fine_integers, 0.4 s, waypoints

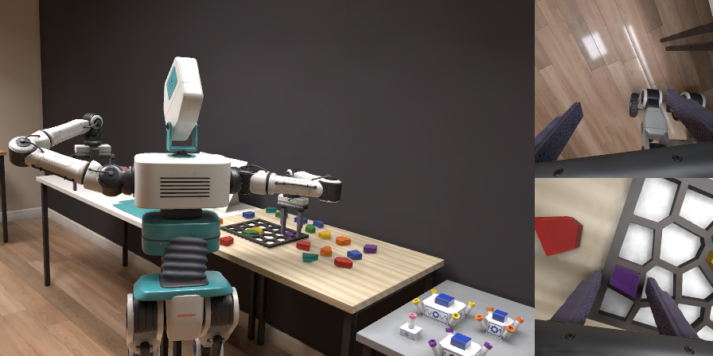R 234 -497 32, 0 0 -100, 77 64 0, 68. L 320 320 227, 0 0 -100, 24 -97 0, 128. Base. Camera -1645 178 656, 94 -28 -19, -27 -96 5
23398,-49676,3180,-13270,-28428,-21,6757,31989,31971,22692,31166,3820,45,12800,0,0,0

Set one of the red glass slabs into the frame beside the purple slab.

23133,-49724,5756,-13152,-28491,-17,6756,31969,31977,22703,31166,3820,46,12800,-5,-1,-1
